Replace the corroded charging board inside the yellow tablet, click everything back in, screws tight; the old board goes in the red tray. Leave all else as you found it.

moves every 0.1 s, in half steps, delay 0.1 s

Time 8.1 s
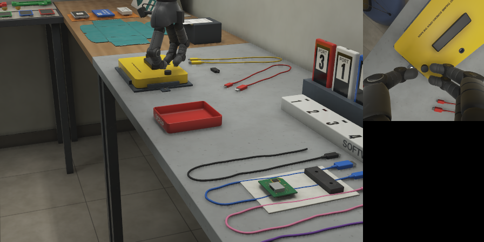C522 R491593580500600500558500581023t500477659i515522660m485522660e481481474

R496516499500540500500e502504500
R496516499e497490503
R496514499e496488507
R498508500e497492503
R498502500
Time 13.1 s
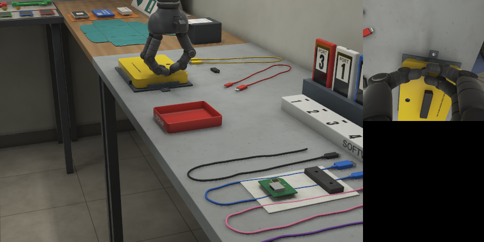C522 R492597581500600500409500459006t500485658i515514661m485512660e470460485

R496500499500398500500i500480488m500483490
R496500499500398500500
R497500497502398500500
R497500497502396500500
R497500497502396500500
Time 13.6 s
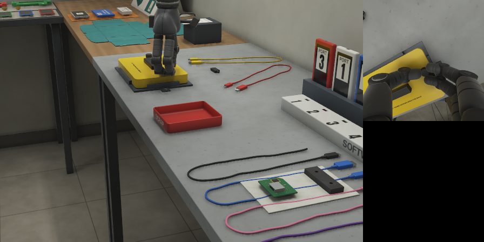C522 R492597581500600500486500401006t500485658i515514661m485512661e465453490

R497500497502396500500
R497500497502398500500e482478522
R497500497502398500500
R497500497500398500500
R497500497502396500500
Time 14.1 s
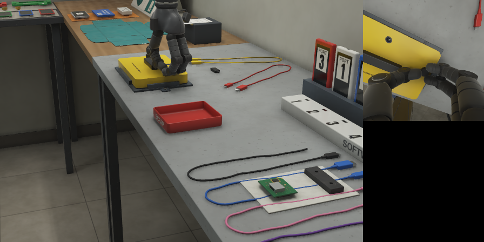C522 R491597581500600500564500423006t500485658i515514661m485512661e460446496

R497500495502396500500
R497500495502404500500
R499500498500438500500
hold
R498500500500496500500
